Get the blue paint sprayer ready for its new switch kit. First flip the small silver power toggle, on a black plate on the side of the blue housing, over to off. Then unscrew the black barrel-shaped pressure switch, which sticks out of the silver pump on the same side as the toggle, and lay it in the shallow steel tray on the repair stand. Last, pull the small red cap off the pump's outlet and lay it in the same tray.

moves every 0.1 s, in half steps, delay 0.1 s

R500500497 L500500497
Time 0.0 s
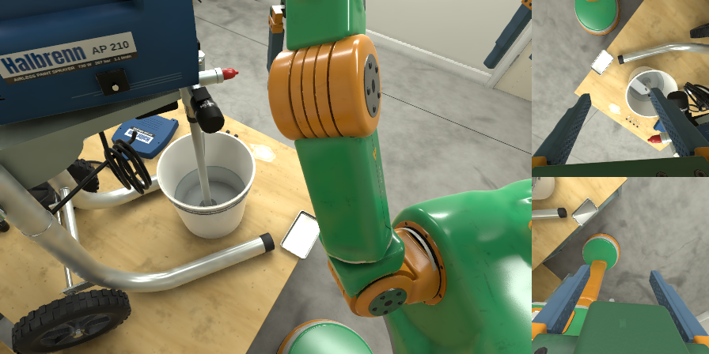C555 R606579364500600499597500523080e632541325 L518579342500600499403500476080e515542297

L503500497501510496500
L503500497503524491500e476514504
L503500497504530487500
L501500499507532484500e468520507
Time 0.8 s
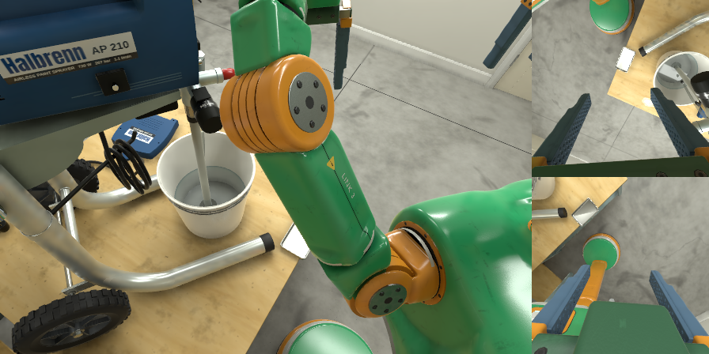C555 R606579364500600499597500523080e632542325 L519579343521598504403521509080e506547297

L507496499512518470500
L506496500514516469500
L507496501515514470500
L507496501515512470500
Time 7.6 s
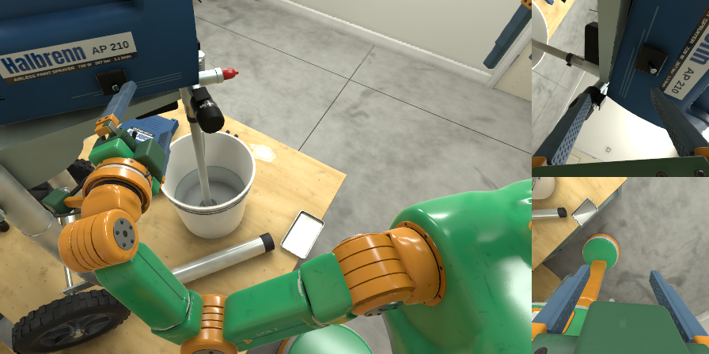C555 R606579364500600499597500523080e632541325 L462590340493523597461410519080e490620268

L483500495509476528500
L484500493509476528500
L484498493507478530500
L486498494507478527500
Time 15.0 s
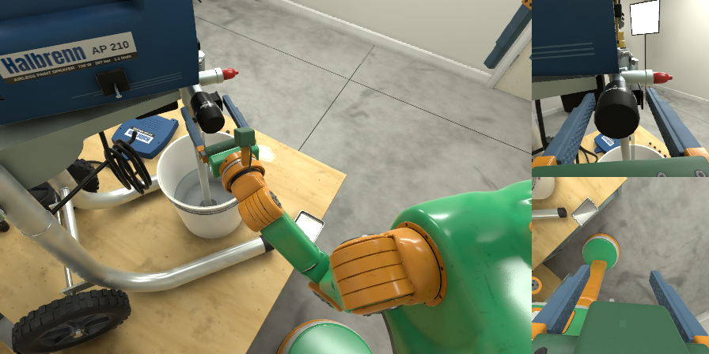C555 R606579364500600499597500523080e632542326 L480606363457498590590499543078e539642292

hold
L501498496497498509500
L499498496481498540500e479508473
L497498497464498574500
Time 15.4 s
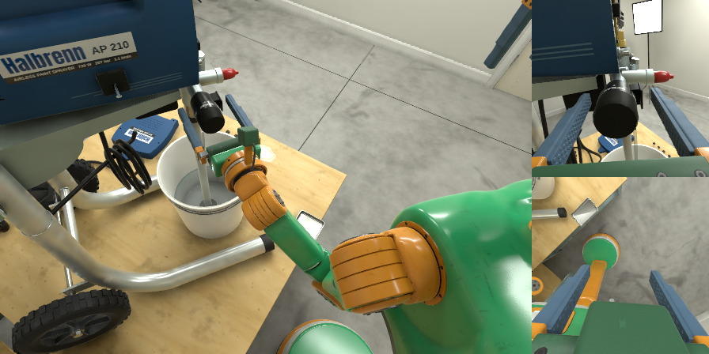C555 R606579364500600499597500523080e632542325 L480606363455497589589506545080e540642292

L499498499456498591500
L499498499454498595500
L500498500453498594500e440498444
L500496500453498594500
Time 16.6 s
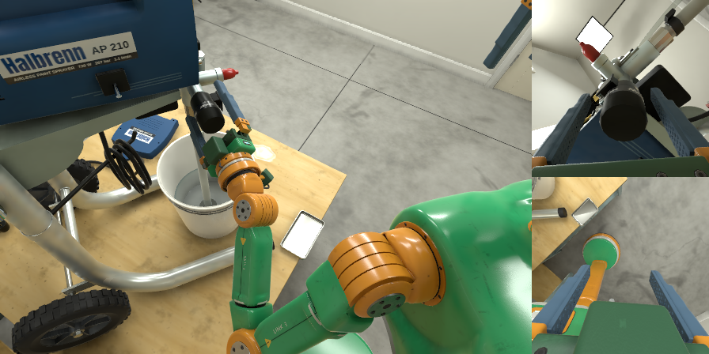C555 R606579364500600499597500523080e632542326 L479606364460494591432568474080e506634264

L503498500454498592500
L503500500458496585500
L503498500474496553500
L501498499490498518500
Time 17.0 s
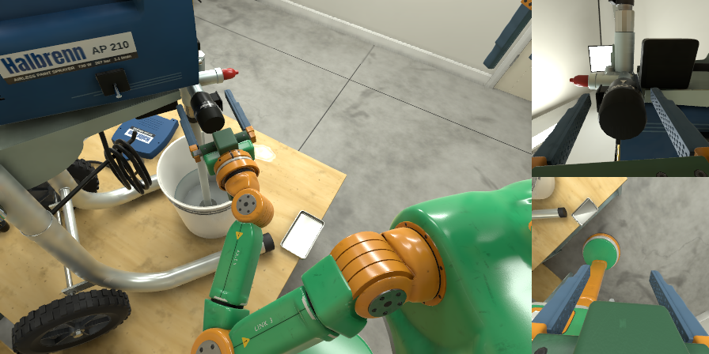C555 R606579364500600499597500523080e632541325 L479607364461496592408503461080e495623261

hold
hold
hold
hold
L503502500501500499460
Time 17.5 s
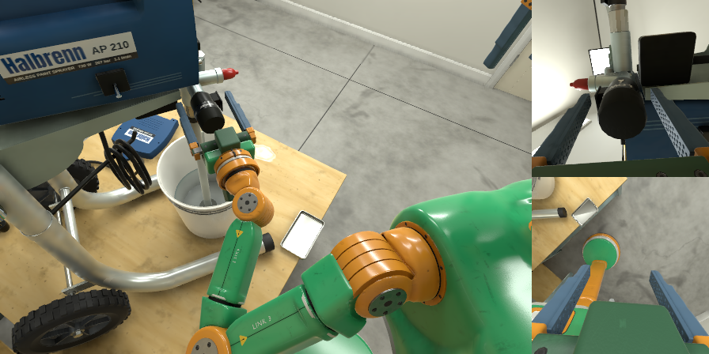C555 R606579364500600499597500523080e632541325 L479606364461497592408500461080e493621261

L504506499500500500460
L504504499500500500460
L503504497501502496490
L501502496512502470490
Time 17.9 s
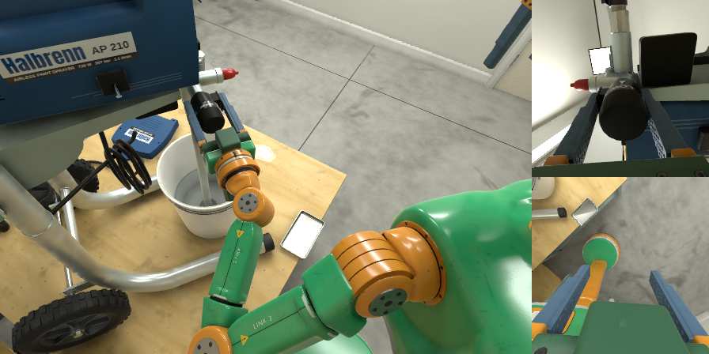C555 R606579364500600499597500523080e632541326 L479607365461496592408500461053e494622261

L501500496523502445490e518524504
L501500496529504433500
L499500496532504430500
L499500496532504428500
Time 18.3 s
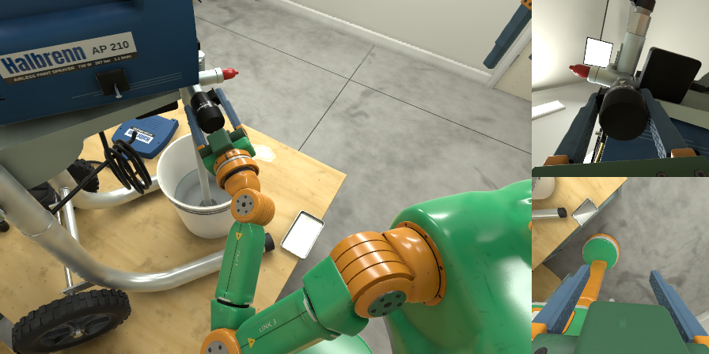C555 R606579364500600499597500523080e632541325 L479606365461496592416542466053e497626262

L499500496533504426500e527526512
L499500496533502423500
L499500496533502420500
L499500496535502416500
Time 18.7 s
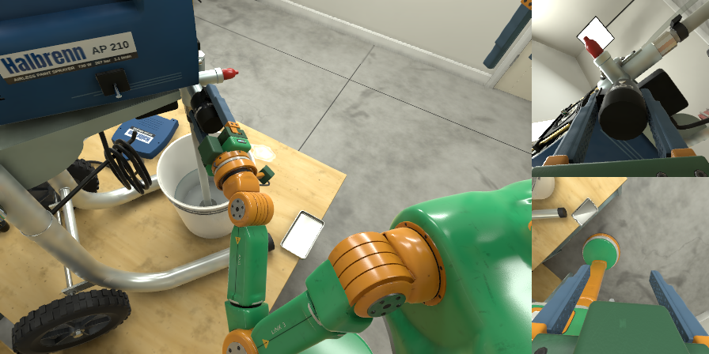C555 R606579364500600499597500523080e632542326 L478606364461495592452586484053e504633264

L499502496536502412500
L499502496537502408500e536524532
L499502496539504403500
L500502494540504402500
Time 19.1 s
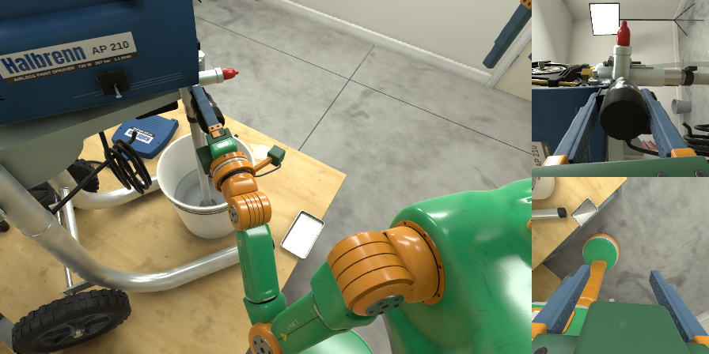C555 R606579364500600499597500523080e632541325 L478606364461494592516598513053e514639269

L500502494540506402500
L501502496540506402500
L501502496539508401500e535504556
L503502497539510403500
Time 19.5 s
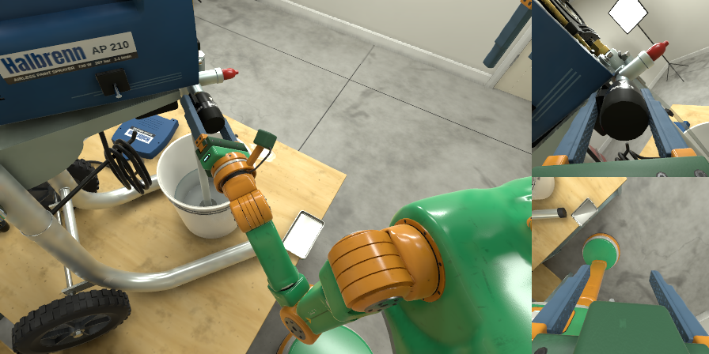C555 R606579364500600499597500523080e632541325 L477607364459494591575554538054e526643278

L503502497539510409500
L503500497525508443500
hold
hold
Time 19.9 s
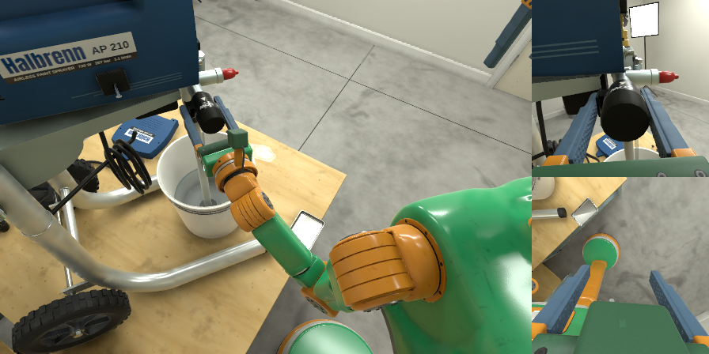C555 R606579364500600499597500523080e632541325 L477607364458496591591500542054e535643289

L501498496
L501498496497506500526
hold
L501500496499506501500
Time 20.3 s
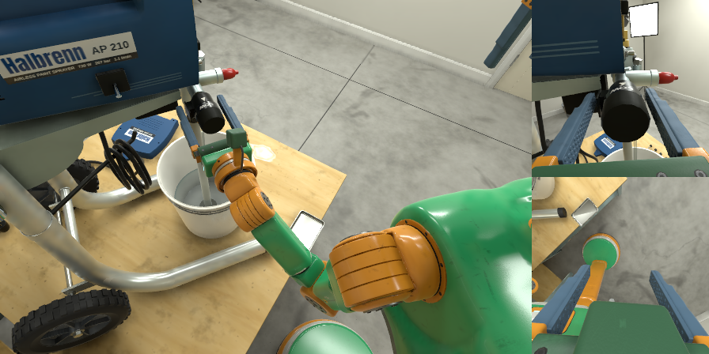C555 R606579364500600499597500523080e632541325 L477607364459496591591499541077e535643289

hold
L501502501496502507500
L501500501481498540500
L500500497464496574500e461504459
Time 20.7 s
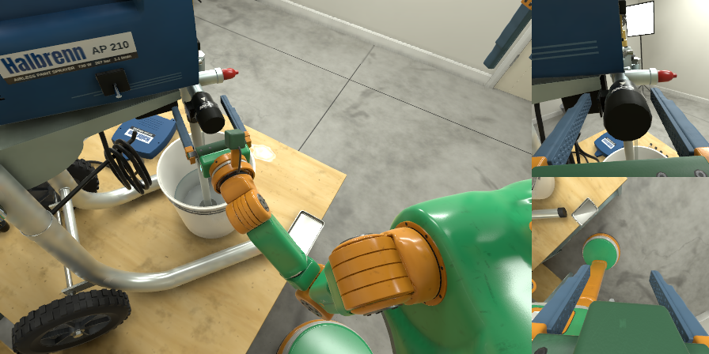C555 R606579364500600499597500523080e632541325 L477607364461497592592506539080e533643288

L500500494456496591500
L500498494453496594500
L501498496453496594500
L501500499454496592500e450486454
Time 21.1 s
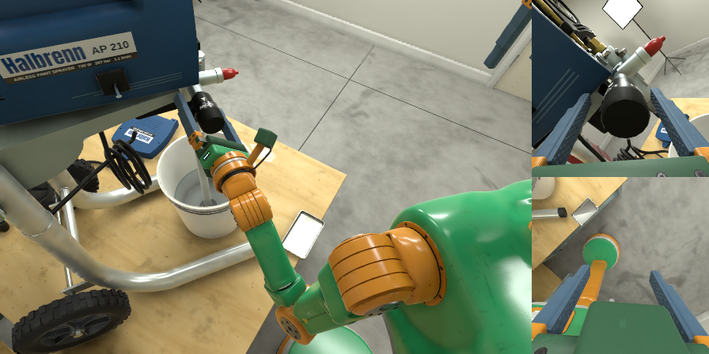C555 R606579363500600499597500523080e632542325 L477607363459499591562573529080e525643279

L501500499454498592500
L501498499453498594500
L501498496454496592500
L501498496454496592500
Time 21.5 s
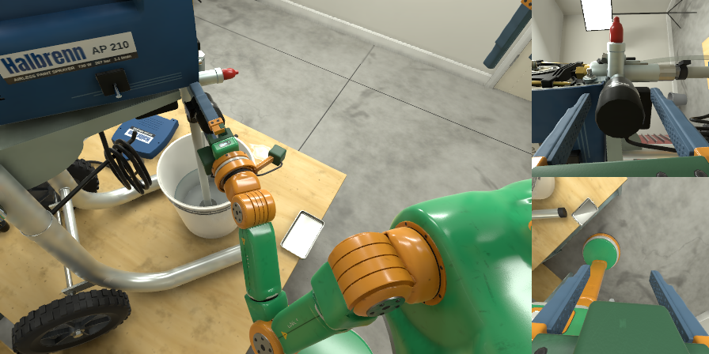C555 R606579364500600499597500523080e632542326 L477607363457499590497600500080e514639270

L503498497454496592500e454468472
L501498499454496592500
L501500499454496592500
L501498499456496591500
